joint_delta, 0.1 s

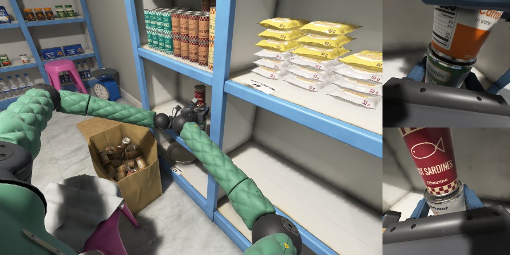R joints 62 -10 -78 80 -16 -58 -107, 805 483 595, 87 48 -13, 48 -88 0, 67. L joints 66 77 -91 102 -141 -17 37, 803 469 493, 78 -60 -17, -61 -79 0, 74. Torso joints 251. Camera 214 -181 1080, 52 65 -56, 78 -63 -1

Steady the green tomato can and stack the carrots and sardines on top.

R500501500502501498499527 L500500501500500500500489
